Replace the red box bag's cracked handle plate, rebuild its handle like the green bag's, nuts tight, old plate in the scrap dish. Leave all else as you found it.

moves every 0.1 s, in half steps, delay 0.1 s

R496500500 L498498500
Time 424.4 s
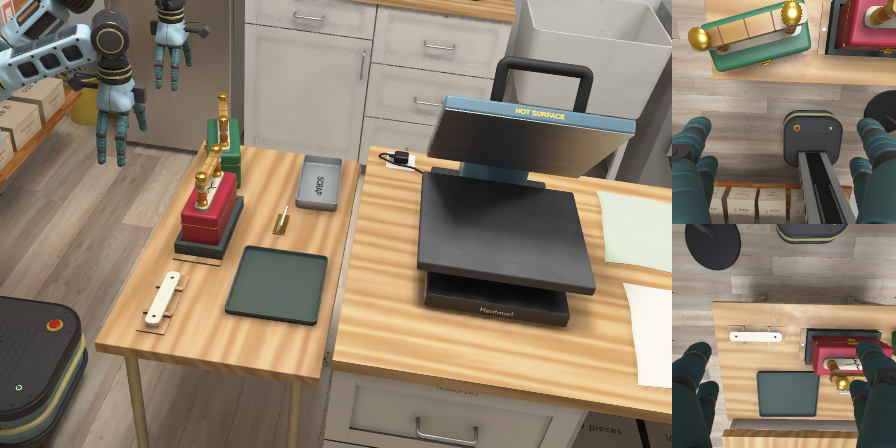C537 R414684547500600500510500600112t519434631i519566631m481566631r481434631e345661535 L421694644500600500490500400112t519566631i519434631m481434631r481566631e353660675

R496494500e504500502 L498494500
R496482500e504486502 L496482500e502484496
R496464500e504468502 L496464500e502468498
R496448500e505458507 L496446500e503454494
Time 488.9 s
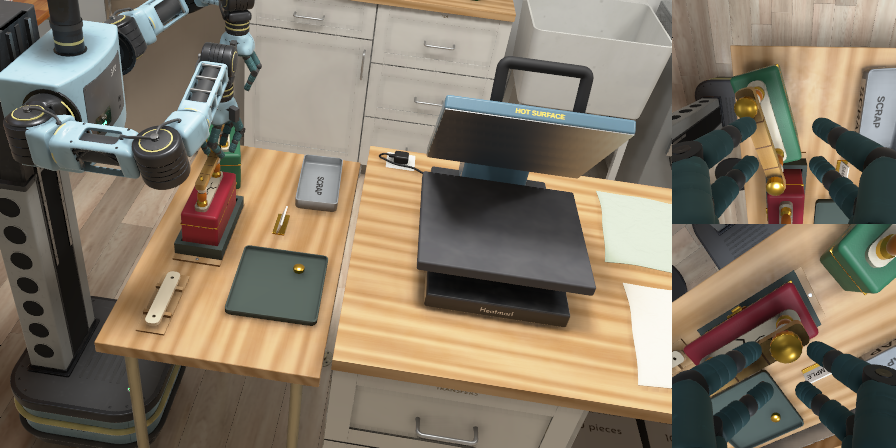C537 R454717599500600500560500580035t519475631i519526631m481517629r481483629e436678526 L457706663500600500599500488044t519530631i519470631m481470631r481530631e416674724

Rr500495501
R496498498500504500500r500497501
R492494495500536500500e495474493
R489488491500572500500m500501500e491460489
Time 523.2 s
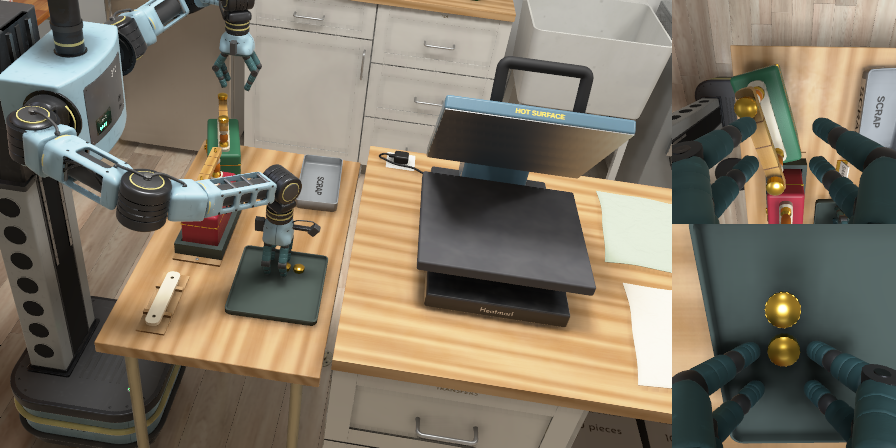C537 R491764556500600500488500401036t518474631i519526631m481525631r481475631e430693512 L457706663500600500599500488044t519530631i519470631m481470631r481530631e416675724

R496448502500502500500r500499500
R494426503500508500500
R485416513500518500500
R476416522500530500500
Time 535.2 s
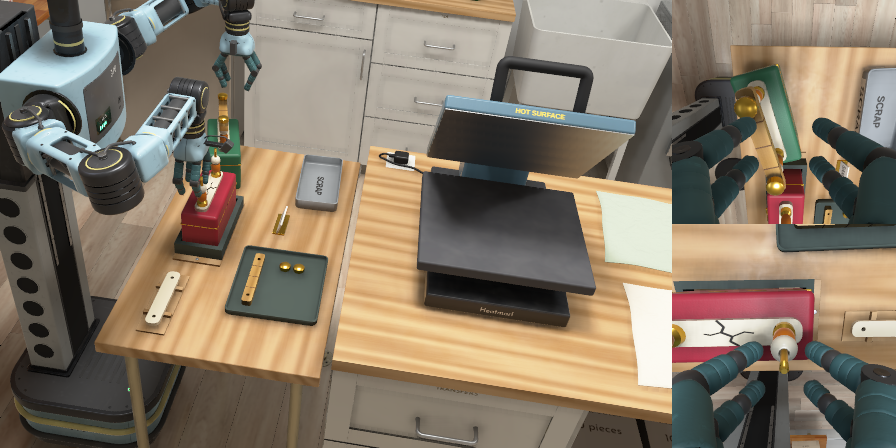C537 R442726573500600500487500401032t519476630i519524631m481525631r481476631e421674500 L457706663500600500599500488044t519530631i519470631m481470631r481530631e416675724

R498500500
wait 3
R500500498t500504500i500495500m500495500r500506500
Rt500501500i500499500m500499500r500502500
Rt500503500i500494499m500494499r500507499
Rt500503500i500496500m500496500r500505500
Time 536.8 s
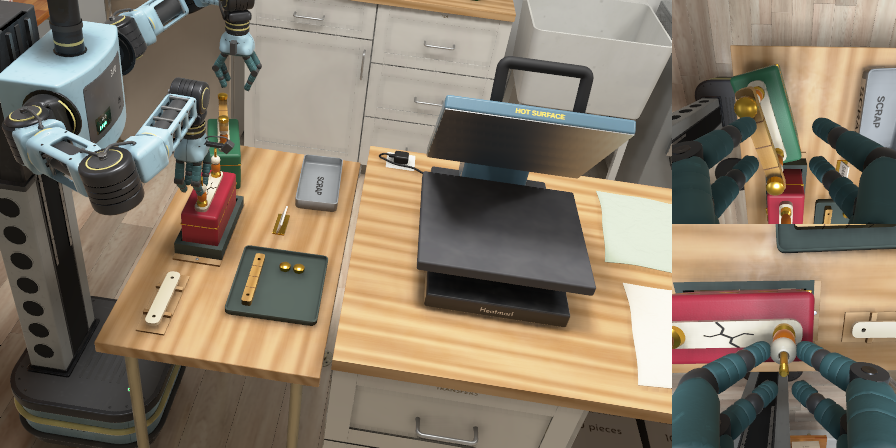C537 R442726573500600500487500401018t519483631i519517631m481514630r481487630e421675500 L457706663500600500599500488044t519530631i519470631m481470631r481530631e416675724

R498476500t500507498i500489496m500494498r500506498e498486500
R496456500
R498438498
R502428496
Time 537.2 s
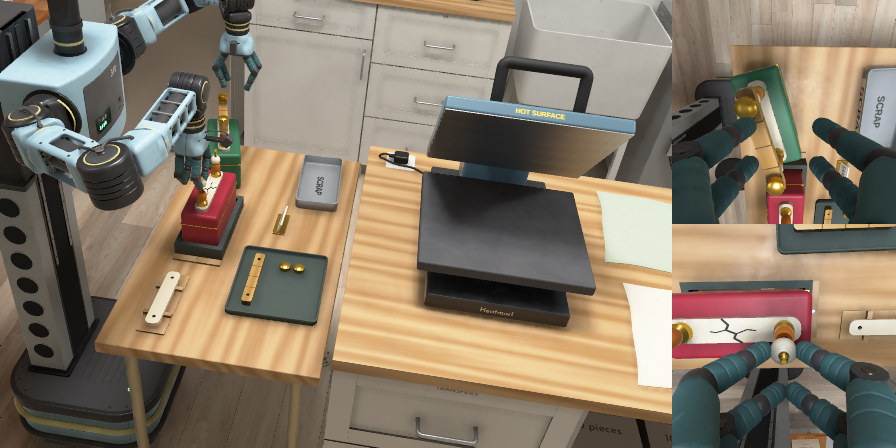C537 R442721573500600500486500401016t519483630i519516631m481508628r481494628e420672500 L457706663500600500599500488044t519530631i519470631m481470631r481530631e416675724

R509428493
R528442483
R551460469
R575486455
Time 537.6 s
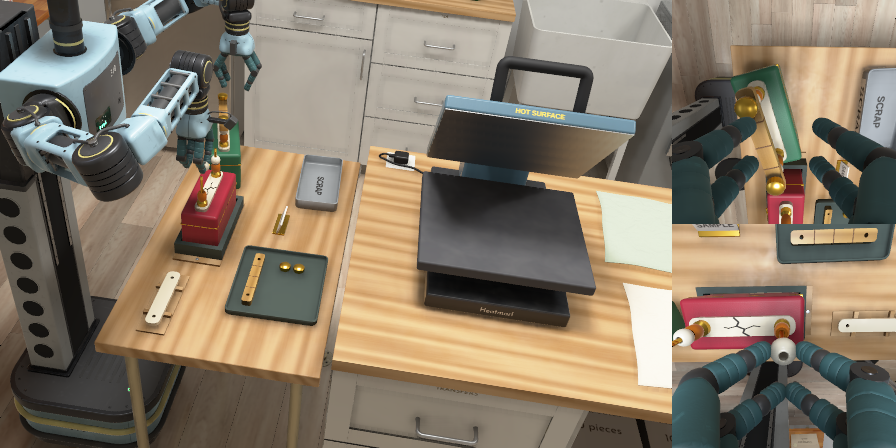C537 R446710572500600500487500401016t519483630i519516631m481508628r481494628e420668501 L456706663500600500599500488044t519530631i519470631m481470631r481530631e416674724

R589510446
R594540444
R589564446
R585582450498498498500e506530499
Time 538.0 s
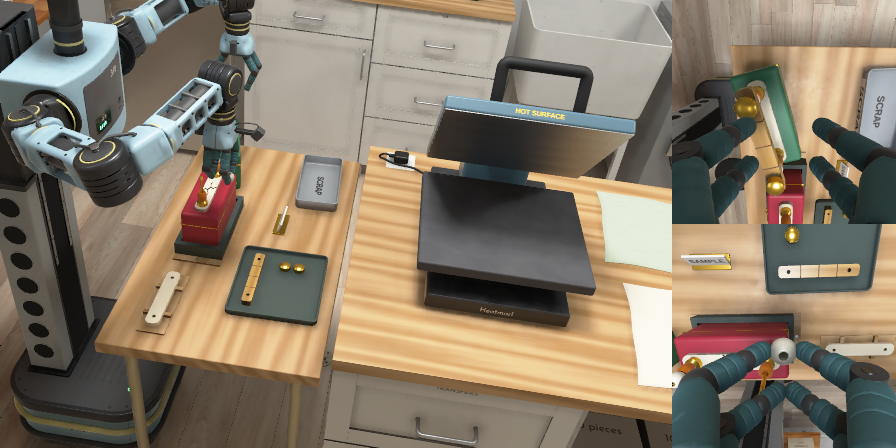C537 R459711564499600501487500401016t519483630i519516631m481508628r481494628e420670500 L457706663500600500599500488044t519530631i519470631m481470631r481530631e416674724

R581590451
R581592451
R581592451
R581592451
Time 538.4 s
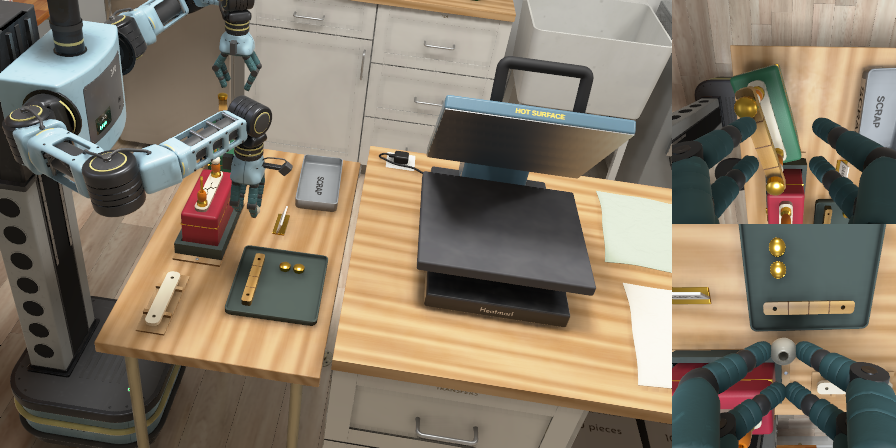C537 R476727555499600500487500401016t519483630i519516631m481508628r481494628e421676501 L457706663500600500599500488044t519530631i519470631m481470631r481530631e416674724

R579592451500498496500
R579592453
R577592455
R562596462
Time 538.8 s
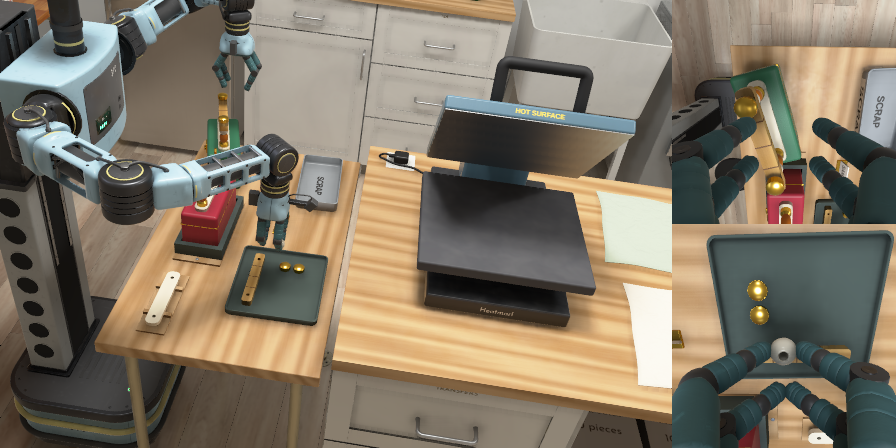C537 R488741548499600501488501401016t519484630i519516631m481508628r481494628e425683504 L457706663500600500599500488044t519530631i519470631m481470631r481530631e416674724

R545598472
R526586484
R511570493
R500548498
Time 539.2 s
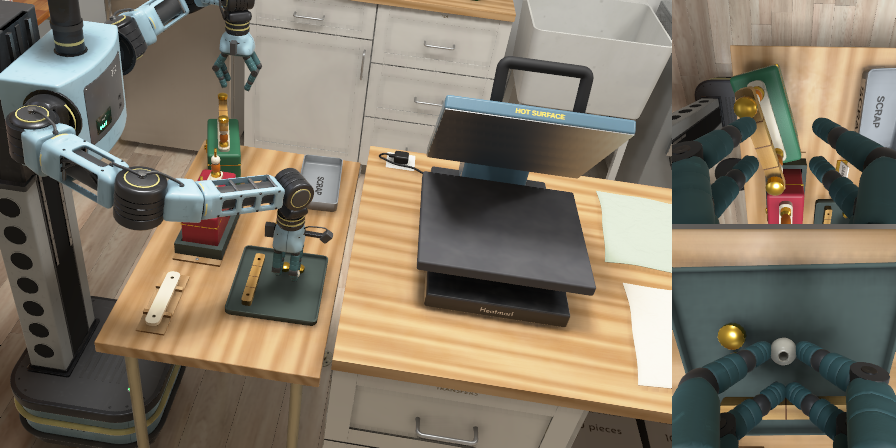C537 R498759542499600501488501401016t519484630i519516631m481508628r481494628e429690510 L457706663500600500599500488044t519530631i519470631m481470631r481530631e416674724

R498532500
R498518500
hold
hold
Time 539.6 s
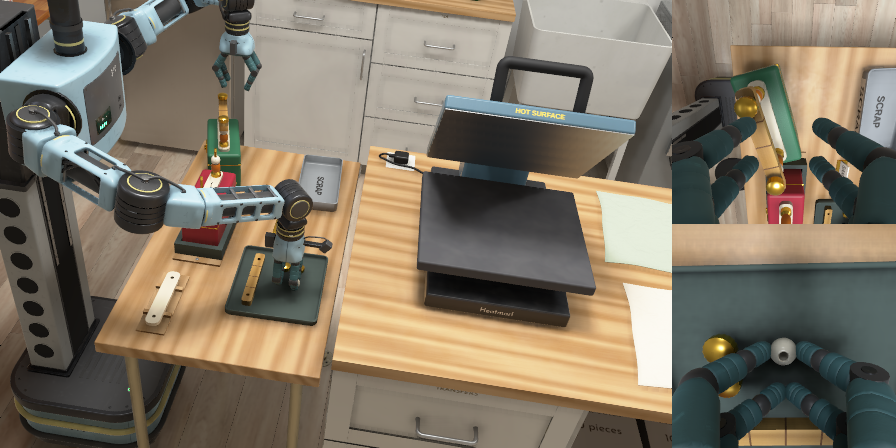C537 R498764542500600500488500401016t519484630i519516631m481508628r481494628e429693511 L457706663500600500599500488044t519530631i519470631m481470631r481530631e416674724

hold
Rt500505499i500491497m500498500
Rt500502500i500497499m500499500r500501500
Rt500499500i500501500m500501500r500499500
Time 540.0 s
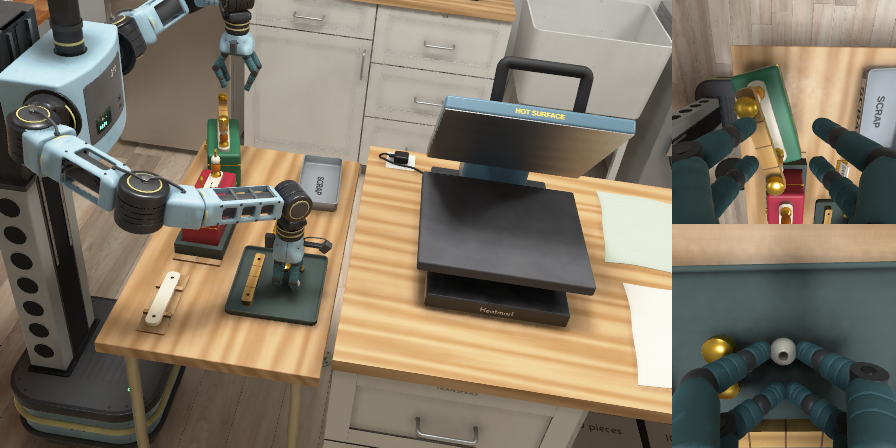C537 R498764542500600500488500401016t519483631i519516631m481508628r481494628e429693511 L457706663500600500599500488044t519530631i519470631m481470631r481530631e416674724

Rt500497500i500503500m500503500r500497500
Rt500495500i500505500m500505500r500495500
Rt500491500i500509500m500512502r500485502
Rt500495500i500506500m500512502r500485502
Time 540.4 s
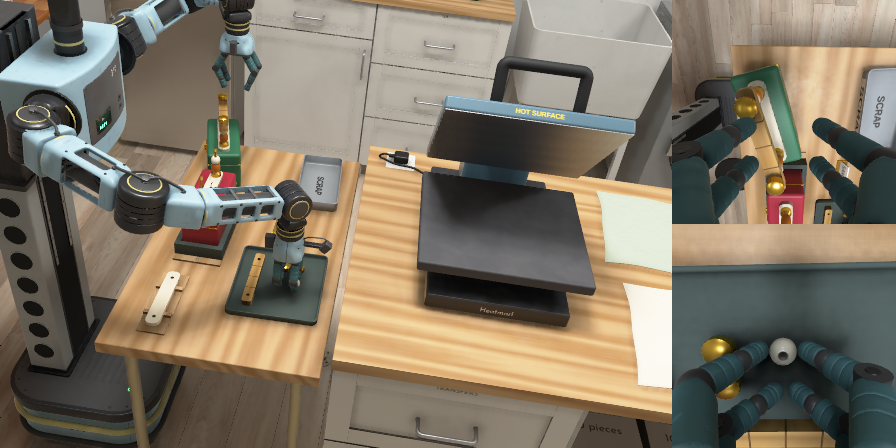C537 R498764542500600500488500401025t519479631i519520631m481512628r481491628e429693511 L457706663500600500599500488044t519530631i519470631m481470631r481530631e416674724

Rm500511502r500487502
hold
Rr500496501
R498496500
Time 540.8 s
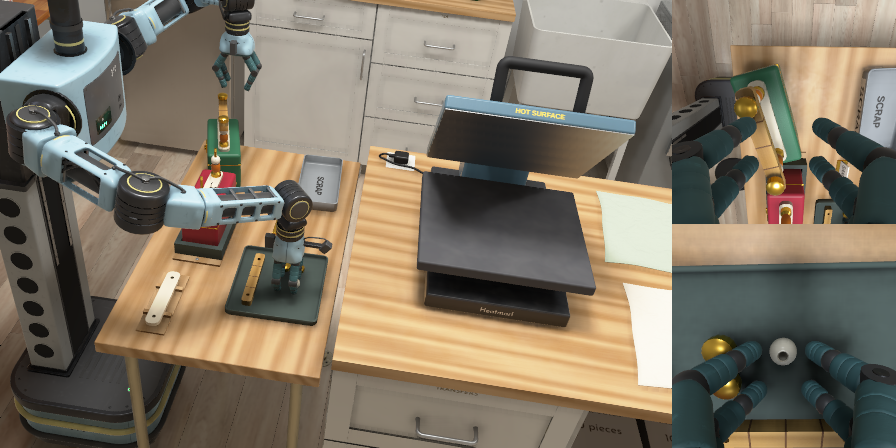C537 R498764542500600500488500401034t519475631i519525631m481523631r481477630e429693511 L457706663500600500599500488044t519530631i519470631m481470631r481530631e416674724

R498488500
R496474500m500501500
R496452502
R491430507
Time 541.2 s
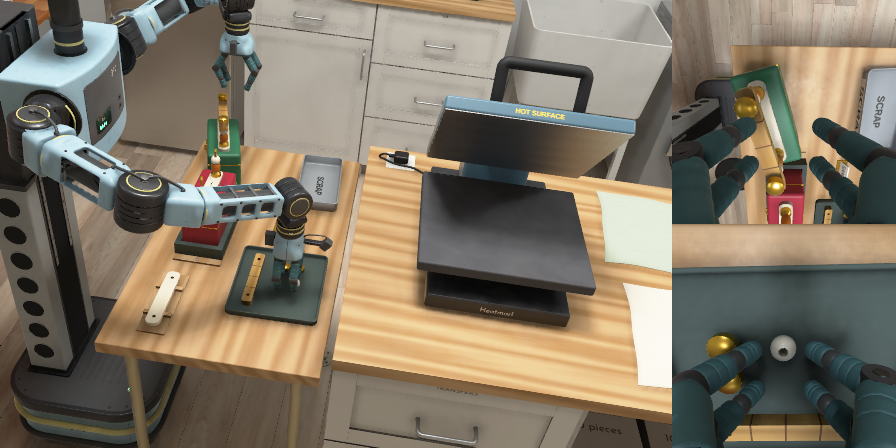C537 R498762542500600500488500401034t519475631i519525631m481524631r481476631e429693511 L457706663500600500599500488044t519530631i519470631m481470631r481530631e416674724

R482418524r500499500
R466416545
R454420566
R444422579
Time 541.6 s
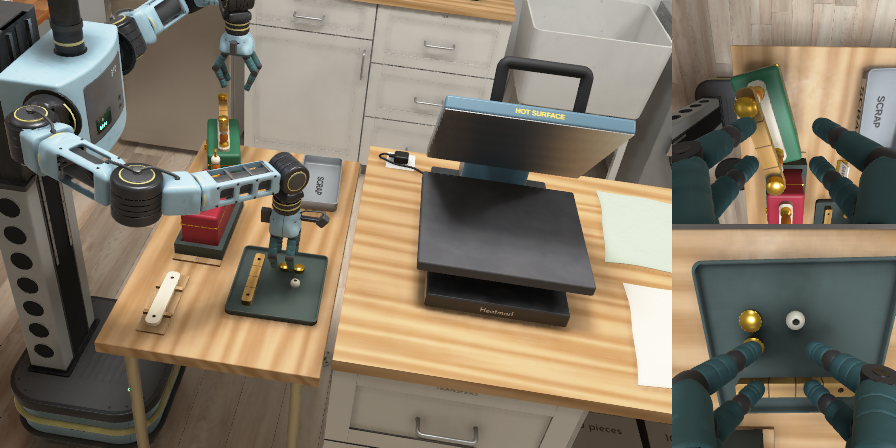C537 R495750546501600500488500401034t519475631i519525631m481525631r481475631e428687509 L457706663500600500599500488044t519530631i519470631m481470631r481530631e416674724

R440424587
R439426589e510464517
R439426589500502502500e512460523
R437426591
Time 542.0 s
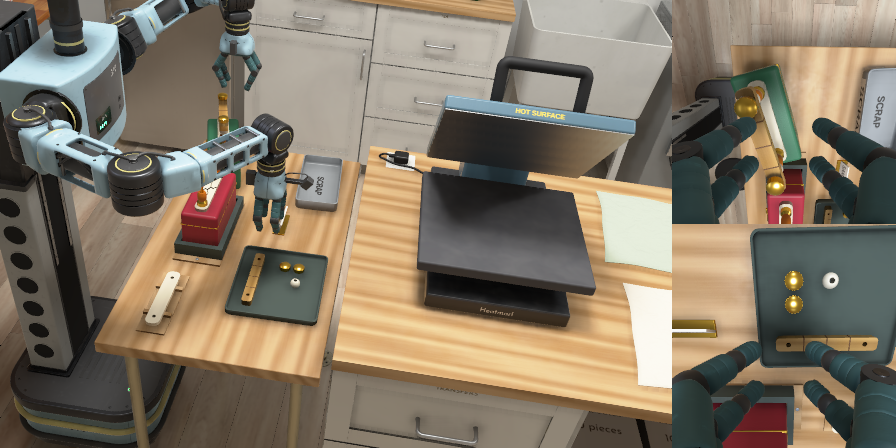C537 R485735562501600500488500401034t519475631i519525631m481525631r481475631e428681509 L457706663500600500599500488044t519530631i519470631m481470631r481530631e416674724

R437426591
R437426591
R437426589
R435428588
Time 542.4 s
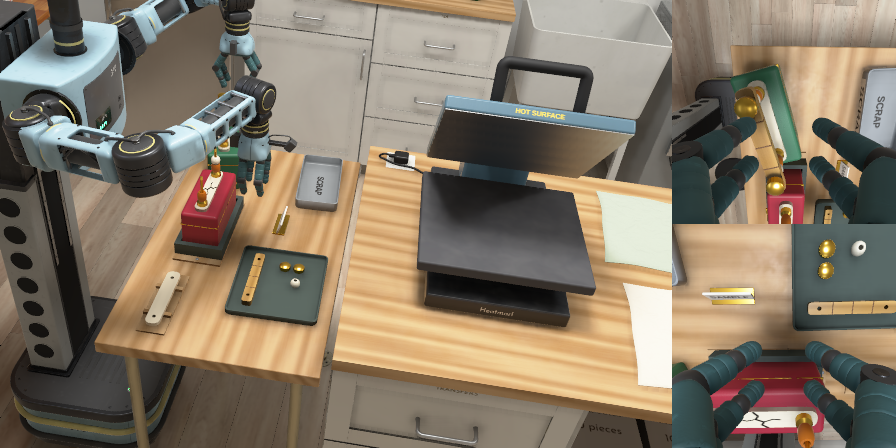C537 R474722578501600500487500401034t519475631i519525631m481525631r481475631e431675514 L457706663500600500599500488044t519530631i519470631m481470631r481530631e416674724

R428436588
R418448585t500501500i500499500m500499500r500501500
R409466576i500499500m500500501
R401484565i500499500
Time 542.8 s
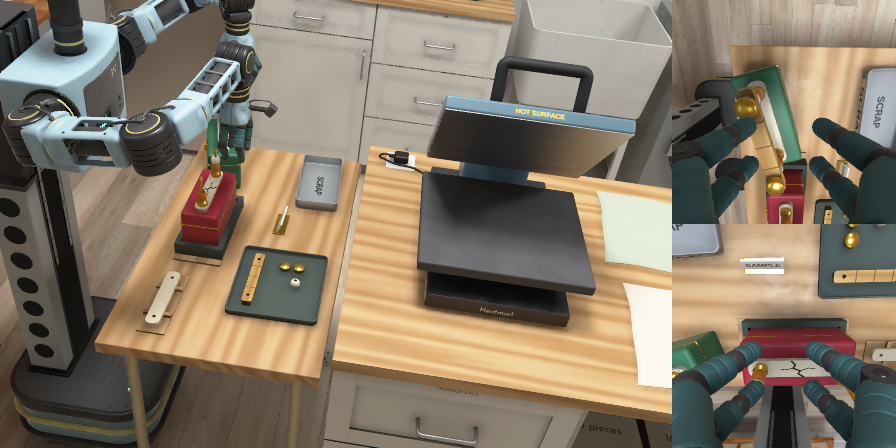C537 R462712593501600500487500401033t519475631i519525631m481524631r481475631e433668522 L457706663500600500599500488044t519530631i519470631m481470631r481530631e416674724

R411498552502502502500i500501500
R426512539i500501500
R454534524
R475554512m500500499
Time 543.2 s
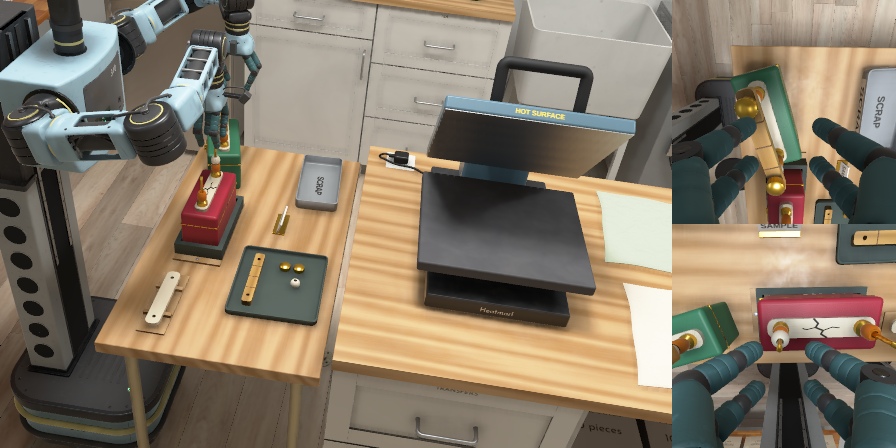C537 R449711602501600500487500401033t519476631i519525631m481525632r481476631e434666527 L456706663500600500599500488044t519530631i519470631m481470631r481530631e416674724

R488564503
R494560499
R496548498
R498534498
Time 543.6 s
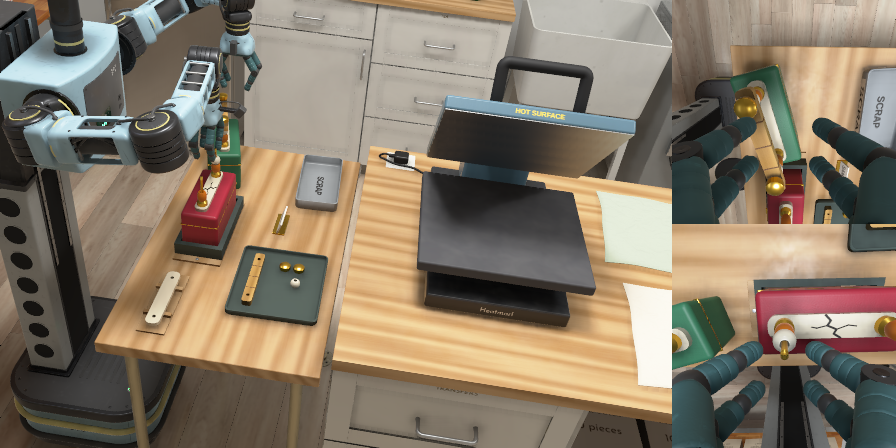C537 R446722603500600500486500401033t519476631i519525631m481525631r481476631e436670528 L457706663500600500599500488044t519530631i519470631m481470631r481530631e416674724

R498520498
hold
hold
hold
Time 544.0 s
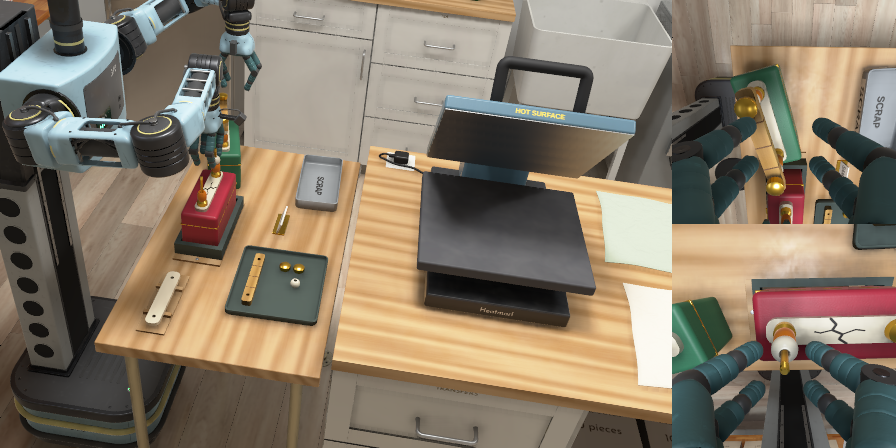C537 R446726603500600500486500401033t519476631i519525631m481525631r481476631e436673527 L457706663500600500599500488044t519530631i519470631m481470631r481530631e416674724

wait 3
R498500498
hold
hold
R498500496
Rt500505500i500494500m500495500r500505500
Ri500490500m500490500r500510500
Rt500505500i500495500r500504500
Rt500505500i500495500m500496500r500504500
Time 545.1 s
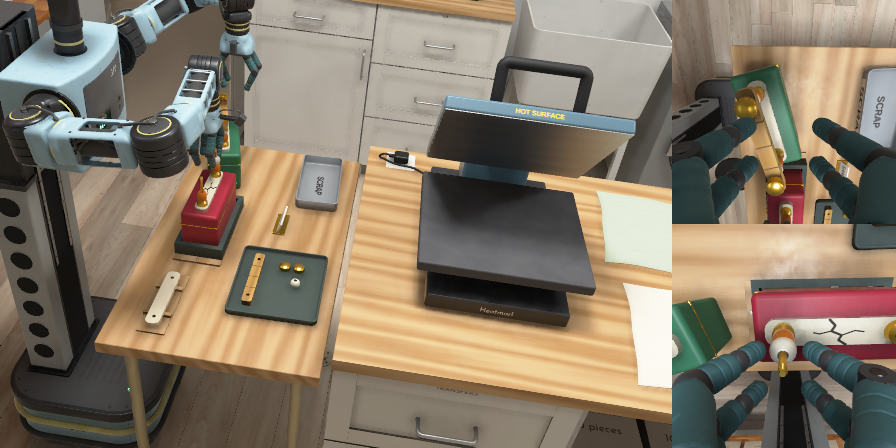C537 R446726603500600500486500401028t519478631i519523631m481523631r481478631e436673527 L457706663500600500599500488044t519530631i519470631m481470631r481530631e416674724

Rt500505500i500496500m500497500r500503500
Rt500502499i500496499m500497499r500504499
Rt500504498i500491496m500492497r500508497
Rt500506497i500488495m500490496r500510496
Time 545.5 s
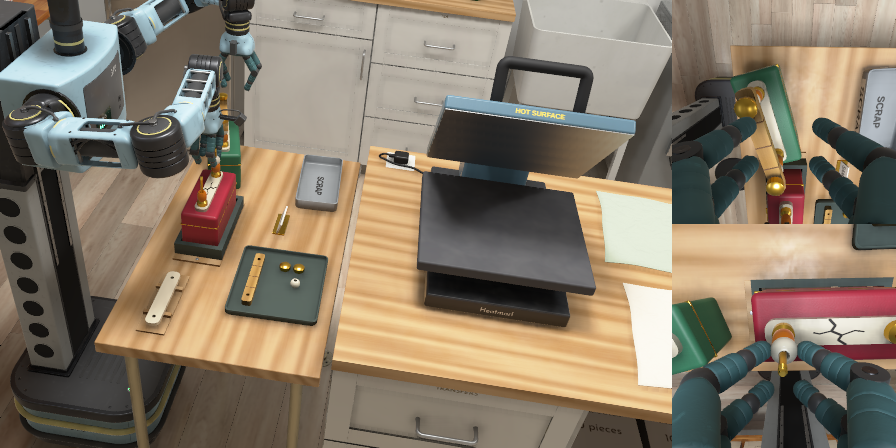C537 R446726603500600500486500401019t519483631i519518631m481515631r481484631e436673527 L457706663500600500599500488044t519530631i519470631m481470631r481530631e416674724

R498498498
R498488498t500507498
R498476498
R496456498m500498500
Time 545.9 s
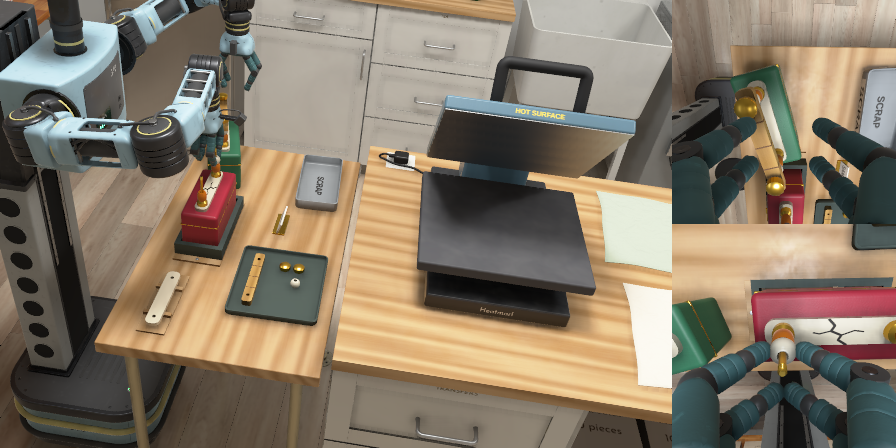C537 R446725603500600500486500401017t519483630i519516630m481507627r481493627e436673527 L457706663500600500599500488044t519530631i519470631m481470631r481530631e416674724

R498438498
R500428496
R507430493
R526444480
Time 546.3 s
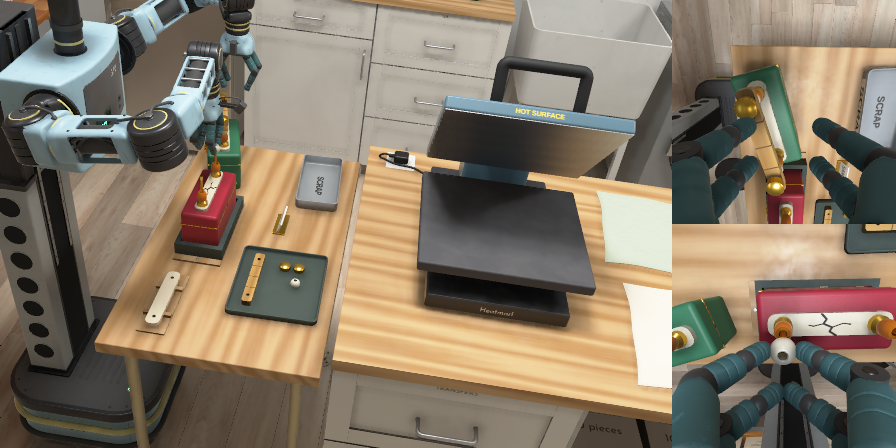C537 R446716603500600500486500401017t519483631i519516630m481507628r481493627e435669527 L457706663500600500599500488044t519530631i519470631m481470631r481530631e416674724

R547462466
R571480448
R585494434e489504467
R584518419498498498500
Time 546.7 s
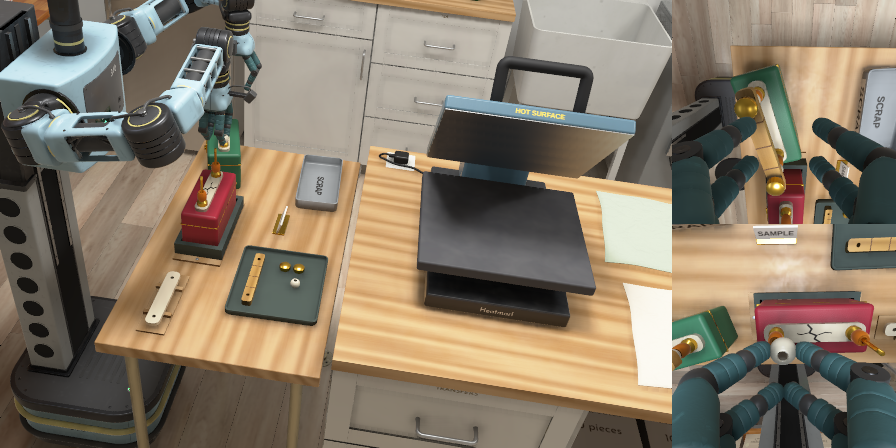C537 R453708598500600500486500401017t519483631i519516630m481506628r481493627e434667525 L457706663500600500599500488044t519530631i519470631m481470631r481530631e416674724

R574540413498498498500
R561562409
R553574409
R547580410
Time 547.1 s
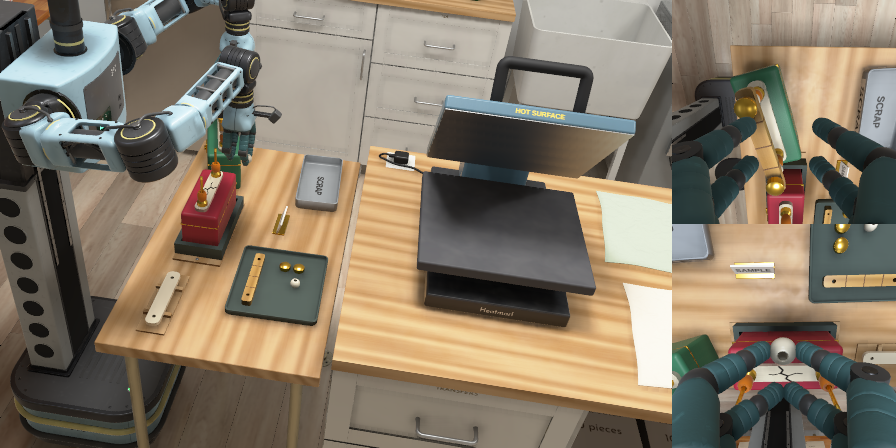C537 R467714584500600500487500401017t519483631i519516630m481506628r481493627e431670517 L457706663500600500599500488044t519530631i519470631m481470631r481530631e416674724

R545582410
R545582410
R545582410500498498500
R545580410
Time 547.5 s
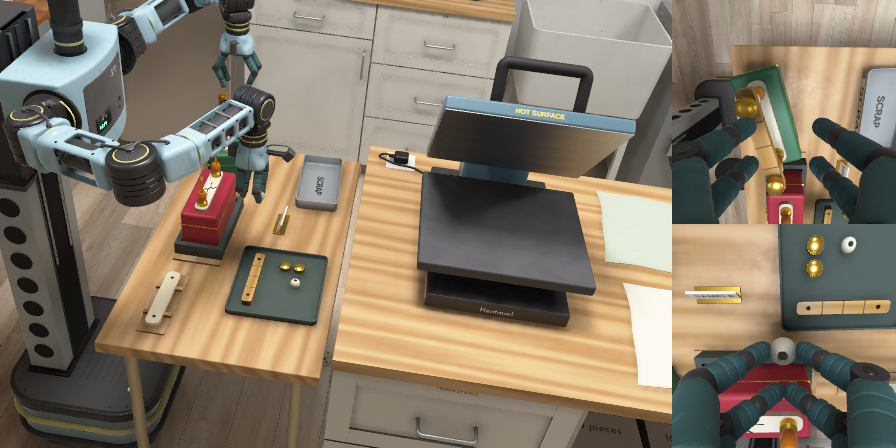C537 R476728569500600500487500401017t519483631i519516630m481506628r481493627e428678509 L457706663500600500599500488044t519530631i519470631m481470631r481530631e416674724

R547580410
R547580410
R544582416
R535586431
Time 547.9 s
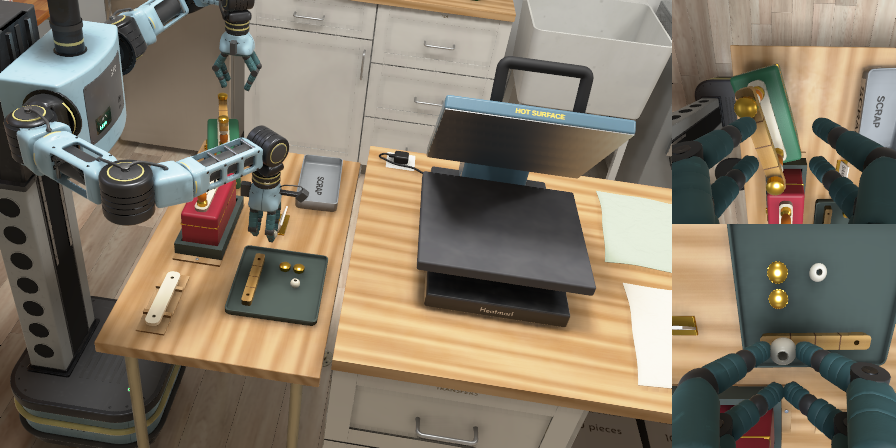C537 R483741555500600501488501401017t519483631i519516630m481506628r481493627e425684504 L457706663500600500599500488044t519530631i519470631m481470631r481530631e416674724

R523588450
R513580471
R505564488
R500544498
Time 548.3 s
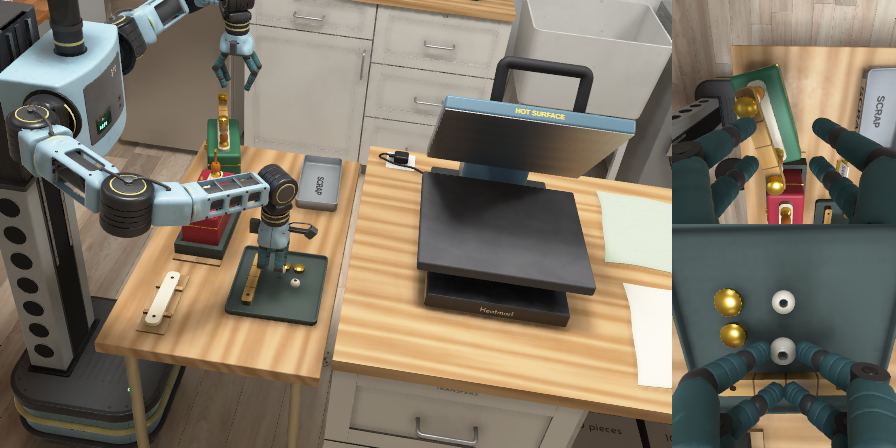C537 R490758543500600500488500401017t519483631i519516630m481506628r481493627e425690504 L457706663500600500599500488044t519530631i519470631m481470631r481530631e416674724

R498530502
hold
R498506500
hold
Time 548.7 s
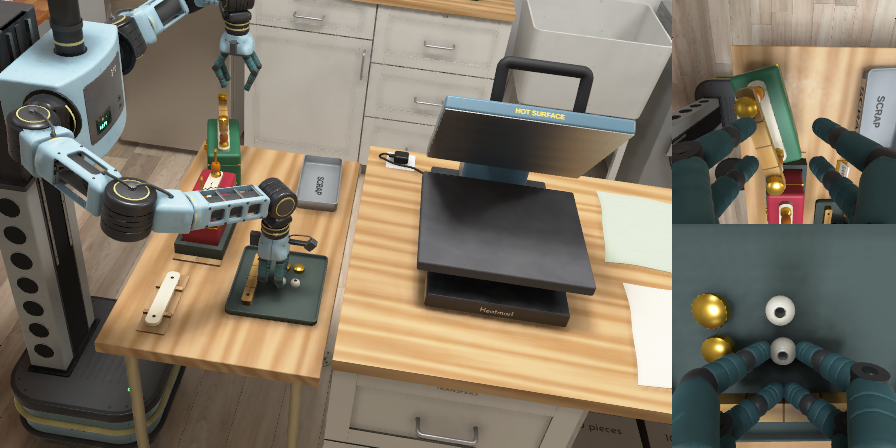C537 R490764543500600500488500401017t519483631i519516630m481506628r481493627e425693505 L457706663500600500599500488044t519530631i519470631m481470631r481530631e416674724

hold
Rt500505499i500492498
Rt500502500i500497500m500499500r500501500
Rt500499500i500501500m500501500r500499500
Rt500497499i500503499m500503500r500497500
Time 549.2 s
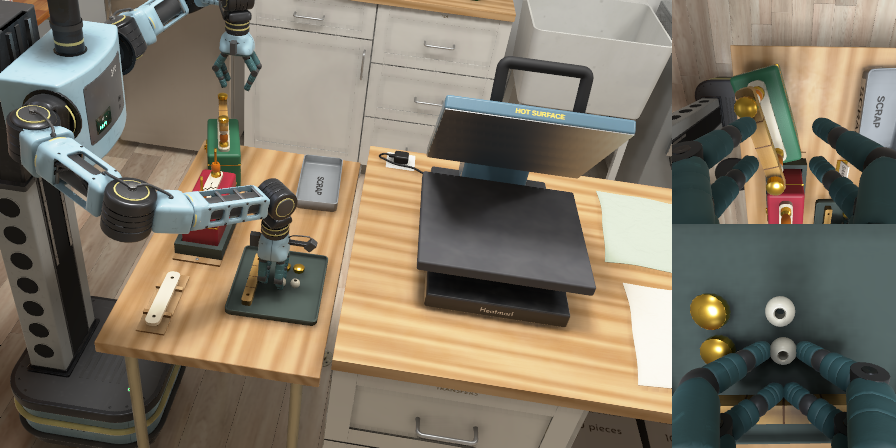C537 R490764543500600500488500401018t519483631i519517631m481507628r481492628e425693505 L457706663500600500599500488044t519530631i519470631m481470631r481530631e416674724

Rt500495499i500505499m500506500r500495500
Rt500492500i500508500m500514502r500488502
Rt500495501i500506501m500514503r500487503
Rm500512503r500489503
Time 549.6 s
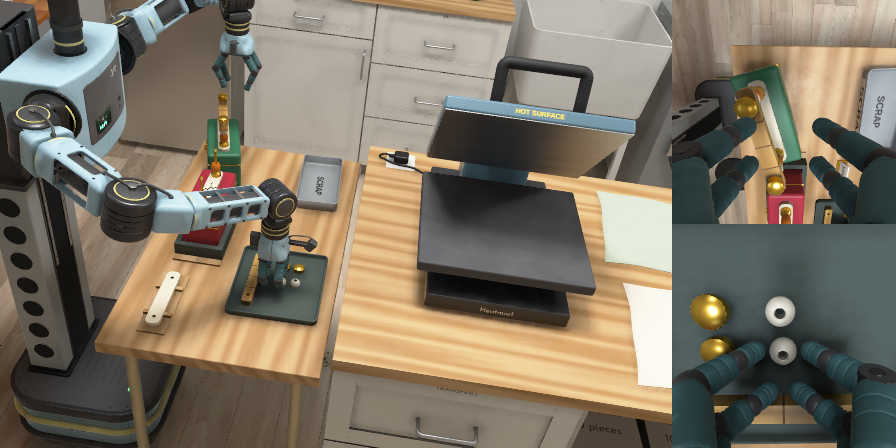C537 R490764543500600500488500401030t519476630i519523630m481515629r481485629e425693505 L457706663500600500599500488044t519530631i519470631m481470631r481530631e416674724

R498498500m500507501
R498490500r500496501
R498476500m500502500
R496452500r500498500
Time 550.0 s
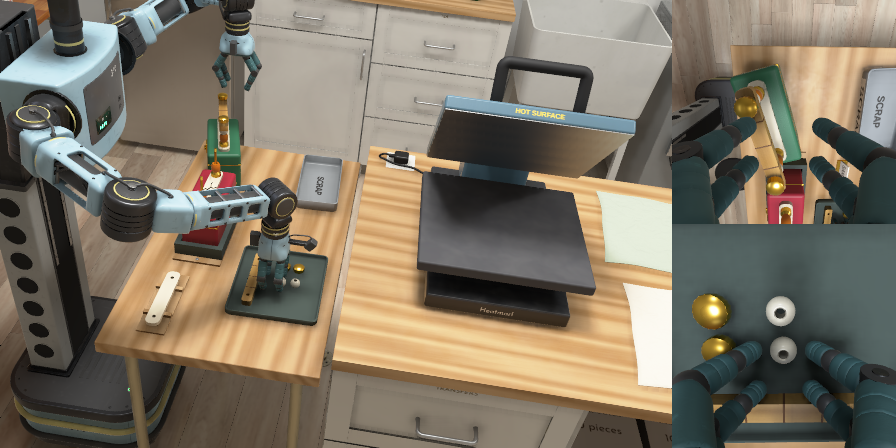C537 R490764543500600500488500401034t519475631i519525631m481524631r481477631e425693505 L457706663500600500599500488044t519530631i519470631m481470631r481530631e416674724

R492428503
R475410514e495458487
R458398524
R443396535
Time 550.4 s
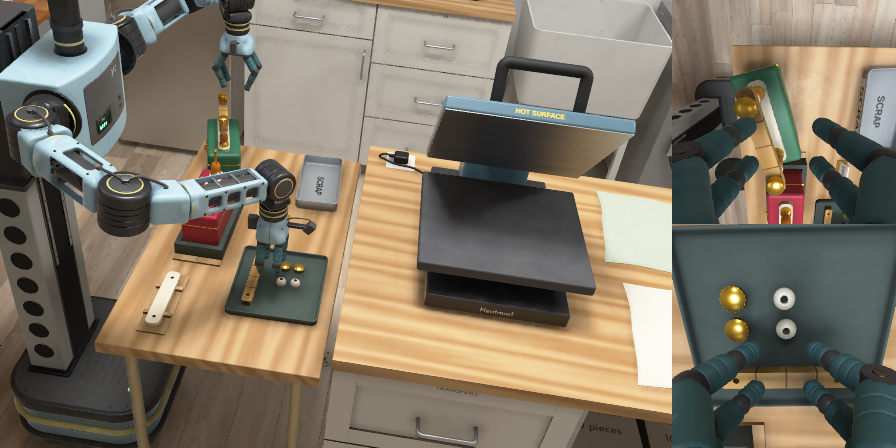C537 R489753544501600500488500401034t519475631i519525631m481524631r481475631e424688503 L457706663500600500599500488044t519530631i519470631m481470631r481530631e416674724

R434398540
R430402544
R428402543
R426402543
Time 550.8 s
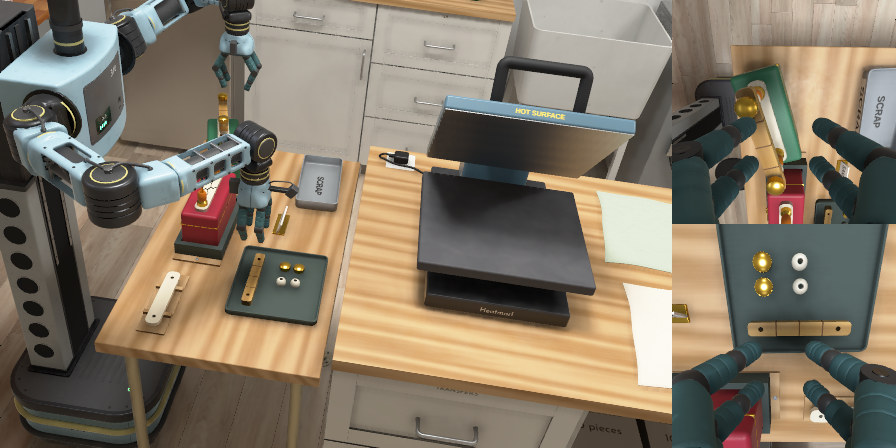C537 R479736550502600500488500401034t519475631i519525631m481524631r481475631e420681499 L457706663500600500599500488044t519530631i519470631m481470631r481530631e416674724

R425402545500502502500
R421408547
R417418552
R406440558e501464510
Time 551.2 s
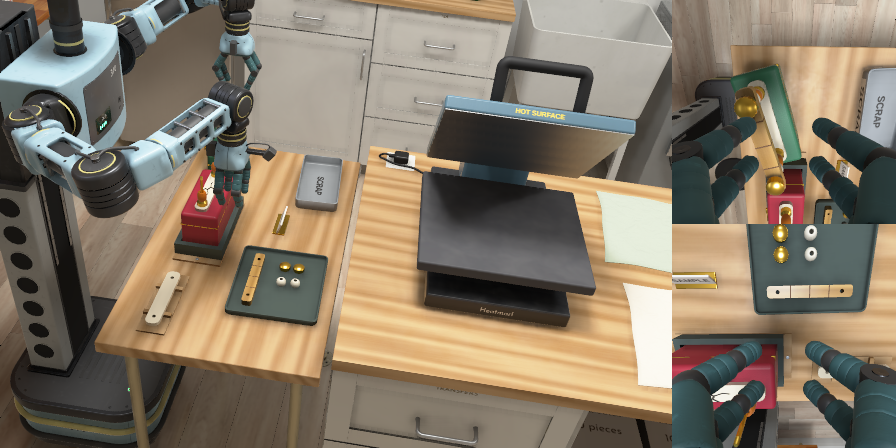C537 R466719558502600500487500401034t519475631i519525631m481524631r481475631e419675498 L457706663500600500599500488044t519530631i519470631m481470631r481530631e416674724

R400462561e501468510
R404482557
R417500550
R443522535
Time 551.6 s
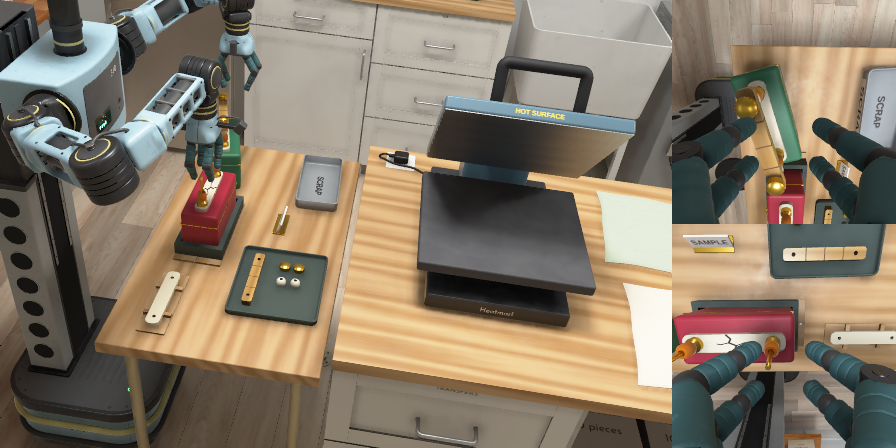C537 R448711569502600500487500401034t519475631i519525631m481524631r481475631e419669499 L456706663500600500599500488044t519530631i519470631m481470631r481530631e416674724

R464542521
R481562510
R492574503
R496574500
